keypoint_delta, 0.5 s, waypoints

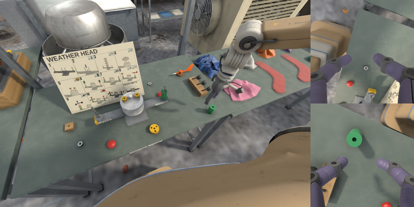R 280 490 384, -1 100 0, -75 -1 -66, 45, tips 0 -31 146, 0 31 146. L -495 332 53, 0 100 0, -67 0 74, 33, tips 0 25 146, 0 -24 146. Base. Camera 598, 0 81 59, 100 0 0

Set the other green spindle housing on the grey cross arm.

R529514495499500497505501503t500500500i500499501 L500500500496500504502500497 B500500500
